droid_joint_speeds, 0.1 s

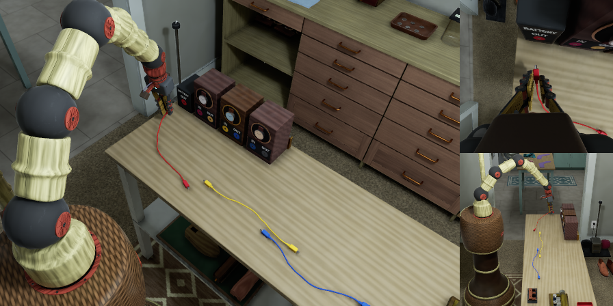R joints -43 40 20 80 -4 31 19, 542 469 75, 15 7 -99, 46 -89 0, 13. Torso joints 316. Base. Camera 88 -568 1127, 39 52 -76, 83 -55 4

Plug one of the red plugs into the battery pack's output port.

[0.01, 0.35, -0.12, -0.42, -0.16, 0.24, 0.55, 1.00, 0.000, 0.000, 0.000, 0.00]
